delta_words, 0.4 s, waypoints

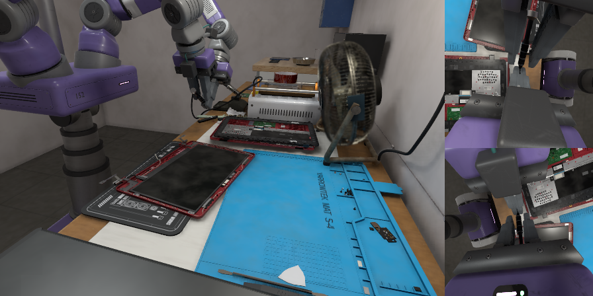R -53 162 726, 15 92 37, 93 0 -37, 22. L -42 196 757, -21 82 -53, -93 0 37, 1. Camera 298, 1 41 91, 100 -2 0

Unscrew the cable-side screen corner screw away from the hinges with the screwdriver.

R away 1 tipaway 0 close 22 L left 1 tipaway 0 close 1
